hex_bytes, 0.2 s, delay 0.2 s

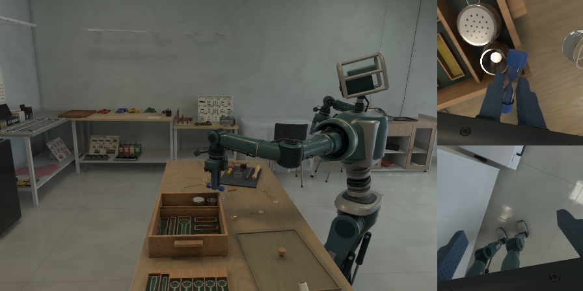R 627 413 1935, -23 97 5, 77 15 62, 110. L -1 490 1215, -1 100 1, 51 -1 86, 17. Base. Camera 1577, 1 25 97, 100 -2 0

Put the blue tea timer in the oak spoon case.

8008008008008008000007885968027F77FE5D8E68800800800
